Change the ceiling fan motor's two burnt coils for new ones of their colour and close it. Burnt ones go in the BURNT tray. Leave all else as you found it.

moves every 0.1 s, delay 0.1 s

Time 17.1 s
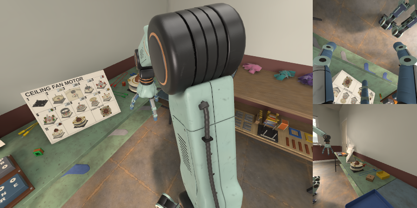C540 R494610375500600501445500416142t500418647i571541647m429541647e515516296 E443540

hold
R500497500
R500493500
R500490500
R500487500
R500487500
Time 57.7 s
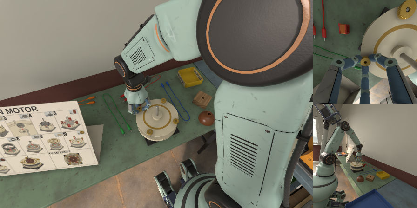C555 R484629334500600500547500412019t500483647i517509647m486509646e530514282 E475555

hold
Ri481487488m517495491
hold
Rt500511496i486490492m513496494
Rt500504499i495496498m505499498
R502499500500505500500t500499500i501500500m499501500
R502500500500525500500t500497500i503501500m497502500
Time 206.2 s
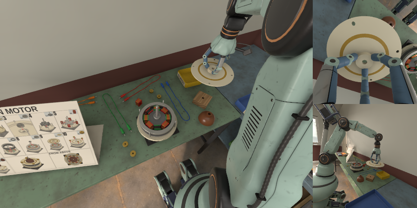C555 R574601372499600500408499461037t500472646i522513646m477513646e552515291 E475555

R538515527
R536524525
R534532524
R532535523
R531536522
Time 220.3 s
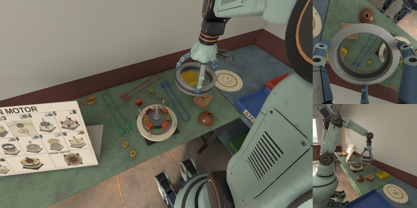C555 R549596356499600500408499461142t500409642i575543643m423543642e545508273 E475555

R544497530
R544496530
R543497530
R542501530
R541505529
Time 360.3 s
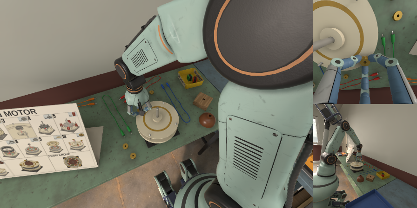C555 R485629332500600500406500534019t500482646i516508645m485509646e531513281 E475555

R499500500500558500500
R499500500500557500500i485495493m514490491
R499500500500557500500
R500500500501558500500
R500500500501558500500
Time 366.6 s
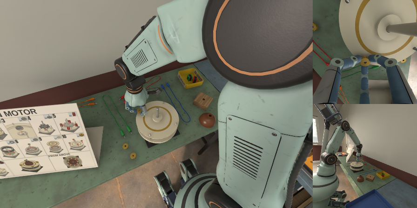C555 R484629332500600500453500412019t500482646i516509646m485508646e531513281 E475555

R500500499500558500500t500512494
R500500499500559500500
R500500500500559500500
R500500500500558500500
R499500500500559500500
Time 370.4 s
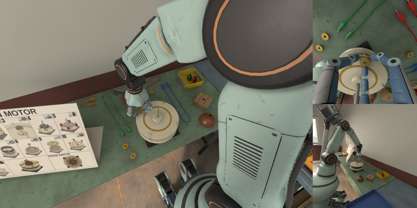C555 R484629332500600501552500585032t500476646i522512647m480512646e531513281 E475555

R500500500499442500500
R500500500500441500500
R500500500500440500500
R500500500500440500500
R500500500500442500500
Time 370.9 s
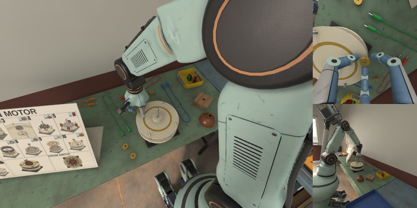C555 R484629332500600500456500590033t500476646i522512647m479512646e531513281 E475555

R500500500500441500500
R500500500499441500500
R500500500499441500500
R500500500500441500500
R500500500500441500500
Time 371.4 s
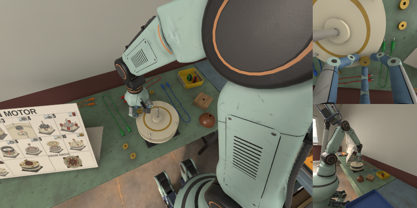C555 R485629332500600500401500489033t500476646i522512647m479512646e531513281 E475555

R500500500500441500500
R500500500500440501500
R500500500500445500500
R500500500500466500500
R500500500500488500500
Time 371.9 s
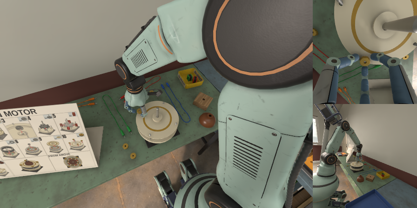C555 R484629332500600500460500408033t500476646i522512647m479512646e531513281 E475555

hold
hold
Rt500504500i494497499m504498500
R500500500500501500500
Rm504498500
R500500500500502500500t500504500i496498500m504498500
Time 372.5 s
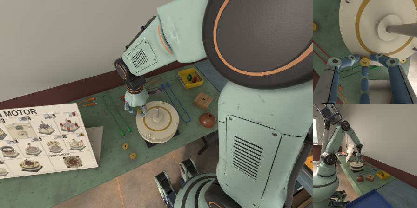C555 R485629332500600500464500407027t500478646i518510647m481511646e531513281 E475555

R500500500500505500500i500501500m504498500
R500500500500511500500t500504501m500501500
R500501500500529500500t500501499i496498498m503498498
R500501500500548500500t500506497i490494496m509494495
R500500499500556500500t500509495i486492493m513491493
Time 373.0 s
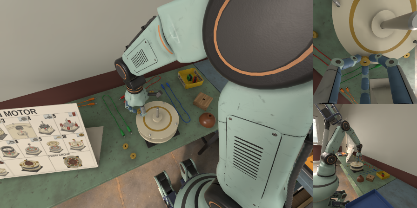C555 R485629332500600500443500418023t500481647i517510647m483510647e531513281 E475555

R500500500500558500500t500511495i486492493m513491493
R500500500500558500500t500512494i485492492m514492492
R500500500500558500500t500512494i484492492m515492492
R500500500500559500500
R500499499500558500500
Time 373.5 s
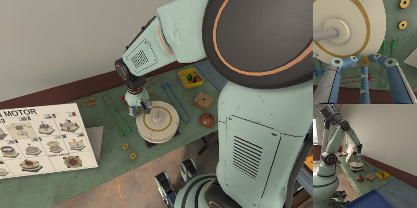C555 R485629332500600500401500512019t500482646i515509646m485508646e531513281 E475555

R500499499500559500500
R500500500500558500500
R499500500500558500500
R499500500500559500500
R499500500500559500500
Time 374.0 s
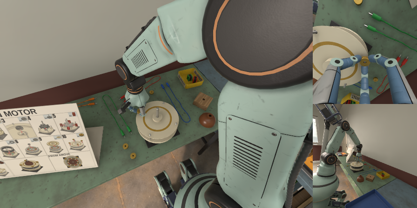C555 R485629332500600501466499594019t500482646i515509646m485508646e531513281 E475555

R499500500500559500500
R500500500500558500500
R500500500500559500500
R499500500500559500500
R499500500500558500500
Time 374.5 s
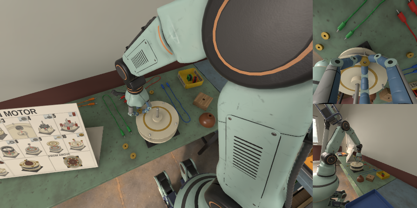C555 R485629332500600500569500572019t500482646i515509646m485508646e531513281 E475555

R500500500500559500500i485491491
R500500500500557500500
R500500500500558500500m513490492
R500500500500554500500t500508497i488496495m507492496
R500500500500534500500i487499496m506489496
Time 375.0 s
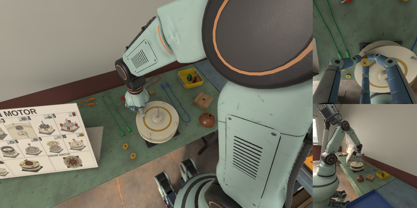C555 R485629332499600500596501472019t500482645i517505646m487511646e531513281 E475555

R500499500500513500500i486501496m505487496
Rt500509496i484502494m507485494
Rt500510495i482501493m509484493
Rt500512494i481500491m511483491
R499500499i481500492m511483491
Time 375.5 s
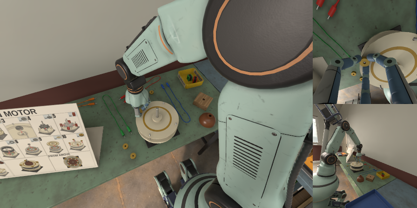C555 R485629332499600500583501444019t500482646i516505646m486511646e531513281 E475555

Rt500509496i488497494m510490494
Rt500503499i495500499m503496499
Rt500499500i501500500m499501500
Rt500497500i503502500m497501500
Rt500495500i504503500m495502500
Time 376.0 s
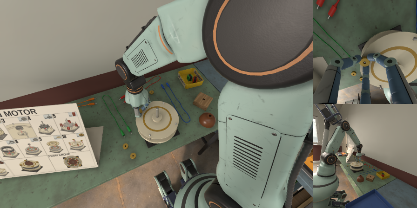C555 R484629332499600500583501444022t500481646i518505646m485512647e531513281 E475555

Rt500490500i508508500m491503500
Rt500493500i507508500m492502500
Ri504506500m495501500
hold
R500498500t500500501
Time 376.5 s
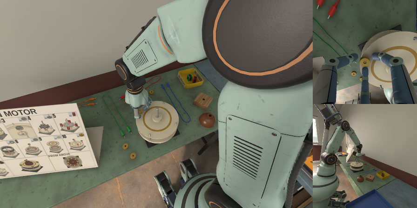C555 R484629332499600500583501444039t500473646i525513646m476514647e531513281 E475555

R500496500500499500500
R500492499500497500500
R498487497500493500500
R496483493500483500500
R495482488500473500500
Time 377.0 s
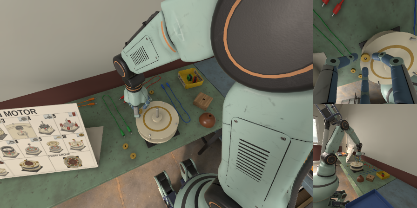C555 R484625331499600500588501452040t500473647i525514646m476514647e532512279 E475555

R492484483500462499500
R490486479500453500500
R489490477499450500500t500499500
R489493476499449500500
R488497476500448500500
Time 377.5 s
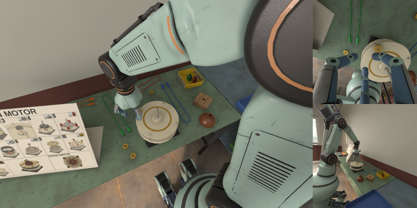C555 R479617320500600500595500530040t500472647i525514646m476514647e535509273 E475555

R488500476500448500500
R489505477499448500500
R491510479499448500500
R492516484499448500500
R494521487499448500500
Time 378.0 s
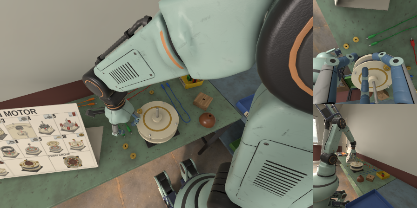C555 R472620308500600501527499596040t500472647i525514646m476514647e535509271 E475555

R494524488499448501500
R495525489500448501500
R495526489500448500500
R495526489500448500500
R496522491500455500500
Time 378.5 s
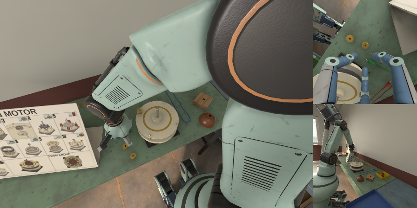C555 R469634302500600501434500575040t500472647i525514646m476514647e528511274 E475555

R497518492500463500500
R498513495499473500500
R498508497499483500500
R499504499500492500500
hold
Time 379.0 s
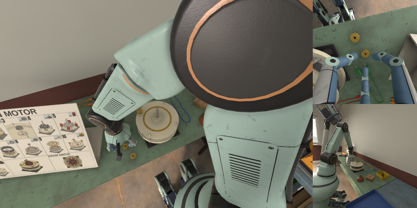C555 R468641299500600500405500530040t500472647i525514646m476514647e522514276 E475555

hold
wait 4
R500503499
R499507499
R499513499
R499516499
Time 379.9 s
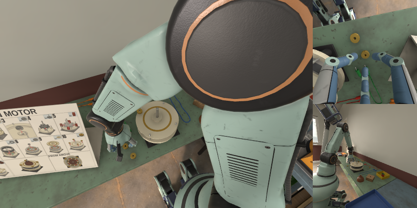C555 R468643298500600500404500530040t500472647i525514646m476514647e521515277 E475555

R500516499
R500514499
R500509500
R500505500
hold
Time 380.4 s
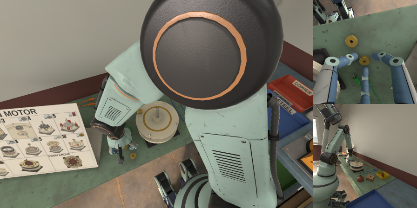C555 R467650298500600500404500530040t500472647i525514646m476514647e516518279 E475555

hold
hold
Rt500506500i496498500m504497500
hold
Rt500506500m504497500
Rt500506500i496498500m504497500
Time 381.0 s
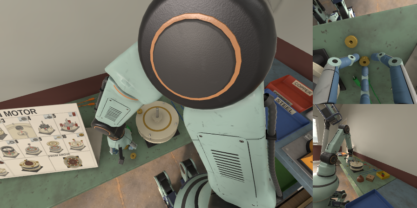C555 R467651298500600500404500530032t500477647i522512646m479512647e515518280 E475555

Rt500506500i496498500m504497500
Rt500506500m504497500
Rt500506500i496498500m505497500
Rt500500499i496498500m500500499
Rt500503499i499499500m503498499
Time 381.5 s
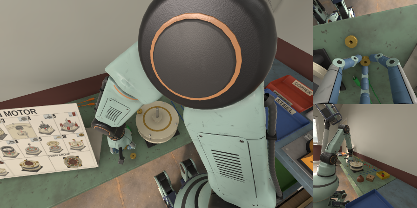C555 R467651298500600500404500530022t500483648i518511647m483510648e515518280 E475555

Rt500507496i493496496m509494495
Rt500513495i489493494m515491493
Rt500511495m513492493
Ri490494495
Rm512492494
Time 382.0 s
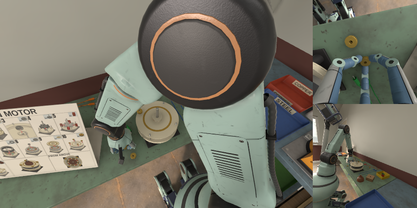C555 R467651298500600500404500530020t500484647i516510646m484510647e515518280 E475555

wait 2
R500497500
R501493500
R502486501500497500500
R504479502500494500500
R508470503500487500500
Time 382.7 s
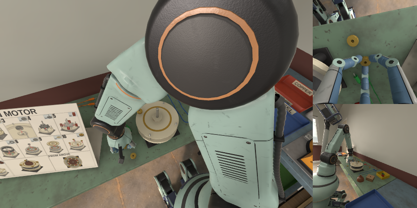C555 R468648298500600500404500528020t500484647i516510646m484510647e518516278 E475555

R513463504500479500500
R518458506500472500500i489493494m512491493
R522455507500466500500t500512494i487492493m514490492
R524456508500464500500t500513494i486491492m515489491
R526459509500464499500i486491492m516489491
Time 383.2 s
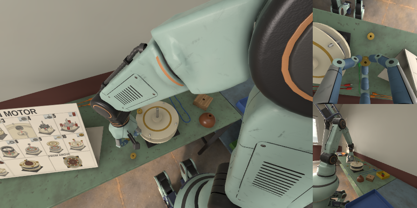C555 R476627301499600501401499484020t500484647i516510646m484510647e536508270 E475555

R530466510500463499500t500514493
R536474512500462499500
R541485514500462499500
R546494516500462499500
R548503516500463499500
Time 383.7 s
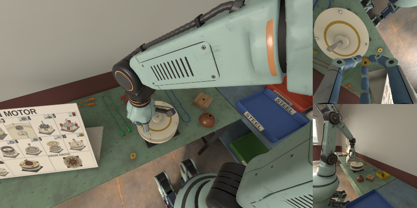C555 R492611306499600501430500429019t500484647i516510646m484509647e553505257 E475555

R549508516500463499500
R545512514500465499500
R540515513501469499500
R531516510501476499500
R521515507500483499500
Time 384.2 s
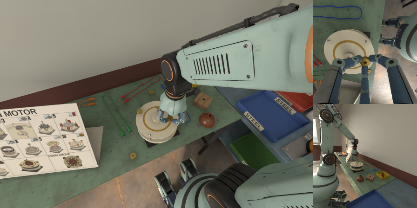C555 R519614314499600500495500400019t500484647i516510646m484509647e553504249 E475555

R511512504500491499500
R505508502t500511495i489492494m514490492
Rt500509496i491494496m512491494
R500501500
Rt500510496
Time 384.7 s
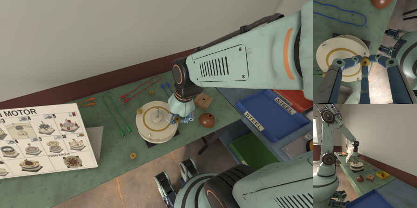C555 R526620316500600500511500401020t500484647i516510646m484509647e550504251 E475555

hold
hold
hold
hold
R500503500
R500508500
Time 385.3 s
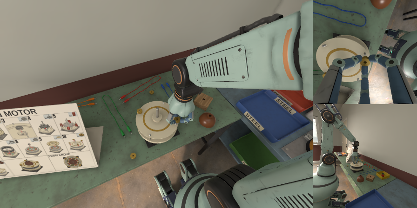C555 R525620316500600500511500401020t500484647i516510646m484509647e550504251 E475555

R500511500
R500513500
R500512500
R500509500
R500507500
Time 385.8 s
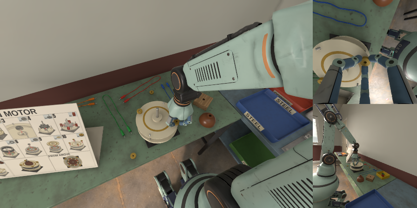C555 R525626316500600500511500401020t500484647i516510646m484509647e549505255 E475555

R500505500
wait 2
R499501499i491493495
hold
Rt500511495i490493495
Rt500512494i488492493m513491492
R500501500500503501500t500514493i485491492m516489491
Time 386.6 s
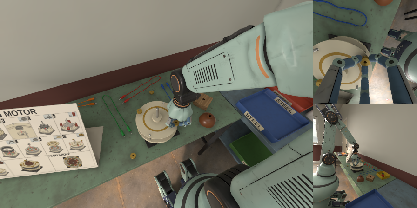C555 R525628316500600500511500401020t500484647i517509646m484509647e548505257 E475555

R500500499500523501500
R500500499500544500500
R500501499500555499500m515489491
R500500499500558500500
R500500499499559500500
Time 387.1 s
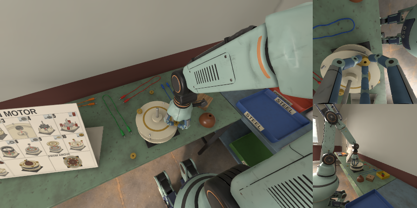C555 R525628316500600501456501410019t500484647i517509646m485509646e548505257 E475555

R500500499499560500500
R499500499500559500500
R499500499500560500500
R500500500500559500500
R500501500500559500500
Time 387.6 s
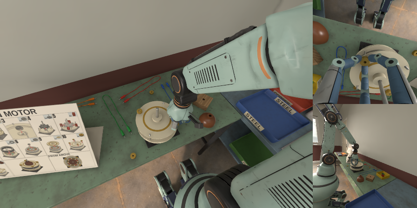C555 R525628316500600501400500501019t500483647i516509646m484509646e548505257 E475555

R499500500500559500500i486492492m514488491
R499500500500559501500
R500501500500560501500
R500500500500560500500
R500500500499559500500
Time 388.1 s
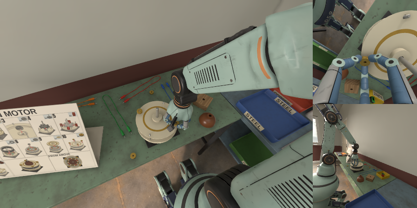C555 R525628316499600501457499590019t500483647i516509646m484509646e548505257 E475555

R500501500500560500500
R500500500500560500500
R500500500500559500500
R500501500500559500500
R500500500500558500500
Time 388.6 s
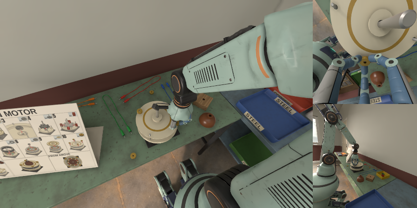C555 R525628316500600500563500577019t500483647i516509646m484509646e548505257 E475555

R500500500500560500500
R500501500500560500500
R500501500500560500500
R500500499500559500500
R500500499500560499500
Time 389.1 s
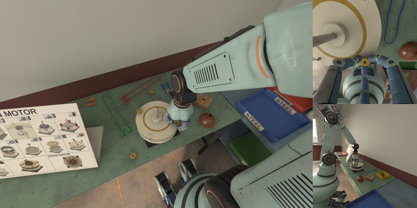C555 R525628316499600500597501477019t500483647i516509646m484509646e548505257 E475555

R500501500500554499500
R500501500500533500500
R500500499500512500500
hold
hold
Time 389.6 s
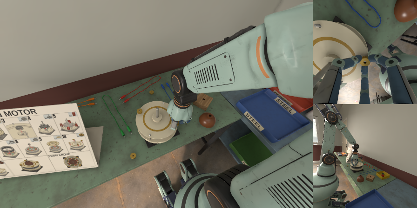C555 R525628316499600501555501416019t500483647i516509646m484508646e548505257 E475555

Rt500511495i490494495m511491494
R500500499500495500500t500504498i496498498m504497498
R500500499500474500500t500499500i501501500m499501500
R500500500500452500500t500497500i503502500m497502500
R500500500500443500500t500495500i504502500m496503500
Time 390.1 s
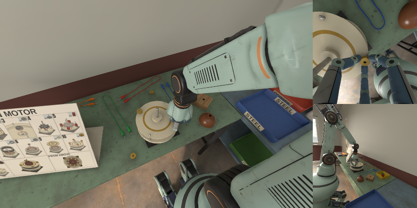C555 R525628316499600501575501434023t500481647i517510646m483509647e548505257 E475555

R500500500500442500500t500493499i506503500m495503500
R500500500500441500500i502501500m497502500
R500500500500441500500t500498500i501501501
R500500500500441500500
R500500500500441500500t500501500
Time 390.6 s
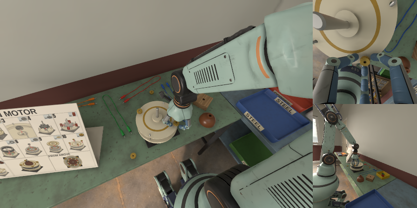C555 R525628316500600501593500538034t500475647i522512646m479512646e548505257 E475555

R500500500500441500500
R500500500500442500500
R500500500500442500500
R500500500500441500500
R500500500500441500500
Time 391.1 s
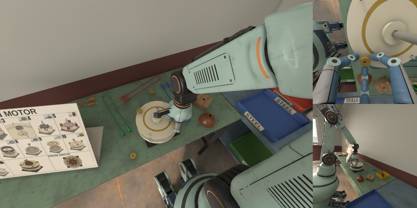C555 R525628315500600501507499600033t500475647i522512647m479512646e548505257 E475555

R500500500500441500500
R500500500500441500500
R500500500500441500500
R500500500500442500500
R500500500500442500500
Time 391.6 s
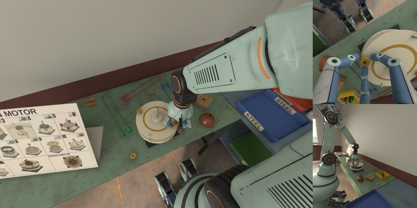C555 R525628315499600501413499550033t500475647i522512647m479512646e548505257 E475555

R500500500500441500500
R500500500500441500500
R500500500500441500500
R500500500500441500500
R500500500500442500500
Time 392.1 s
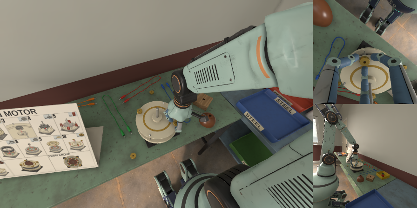C555 R525628315499600500417500444033t500475647i522512647m479512646e548505257 E475555

R500500500500441500500
R500500500500441500500
R500500500501444500500
R500500500501466500500
R500500500500489500500
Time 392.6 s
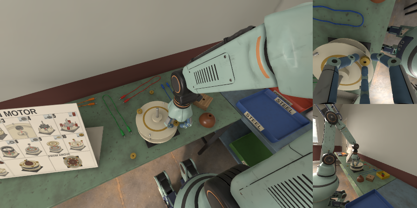C555 R525628315500600501507501400033t500475647i522512647m479512646e548505257 E475555

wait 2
R500500500500500500500
hold
Rt500505500i495497500m504498500
hold
R500500500500501500500t500505500i495497500m504498500
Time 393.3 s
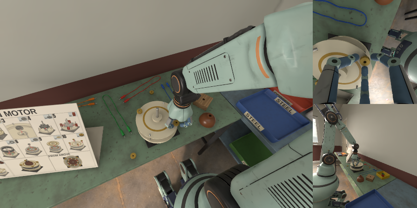C555 R525628316500600501511501401032t500476647i521512647m479512646e548505257 E475555

Rt500505500i495497500m504498500
R500500500500501500500t500505500i499500499m504498500
R500500500500504500500t500500499m504498500
R500500500500511500500t500503499i495497498m503498499
R500500499500530500500t500508496i488493495m508495495
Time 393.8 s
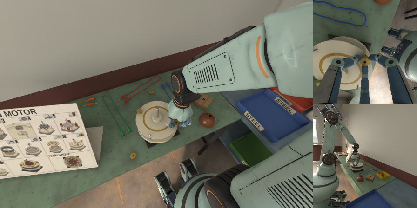C555 R525628316500600501508501400022t500481647i518510647m484509647e548505257 E475555

R500500500500548500500t500511495i485491493m511493493
R500500500500556500500t500511495m511492493
R500500500500559500500t500512495i485492493m512491493
R500500500500559500500t500513494i484491491m513490492
R500500500500558500500t500514494i483491491m514489492
